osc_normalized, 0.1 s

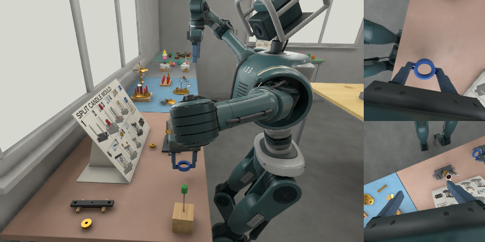R 329 -179 392, -1 0 -100, 0 100 0, 110. L 316 189 60, 0 1 -100, 96 28 0, 64. Base. Camera 216 826 558, 15 -89 -44, -98 -18 2

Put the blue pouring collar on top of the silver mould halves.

[0.000, 0.000, 0.000, 0.000, 0.000, 0.000, -1.00, 0.029, -0.050, 0.082, 0.000, 0.000, 0.000, -0.05, 0.000, 0.000, 0.000]
